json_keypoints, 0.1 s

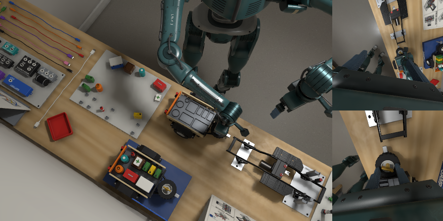R 520 21 957, -1 0 -100, 93 -36 -1, 42. L 516 187 1269, 0 0 -100, 57 -82 0, 110. Base. Camera 880 -163 2172, -32 -4 -95, -13 99 0
{"right": {"points": [521.8, 21.1, 1076.9, 491.7, 32.3, 957.3, 549.2, 10.1, 956.6]}, "left": {"points": [515.6, 186.2, 1388.6, 552.9, 133.1, 1268.5, 479.4, 240.2, 1268.7]}, "base": [0.0, 0.0, 0.000]}

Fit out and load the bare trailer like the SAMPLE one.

{"right": {"points": [521.7, 22.2, 1076.7, 507.4, 19.3, 956.9, 533.7, 23.9, 956.6]}, "left": {"points": [515.4, 186.3, 1388.8, 552.7, 133.2, 1268.7, 479.1, 240.4, 1268.8]}}
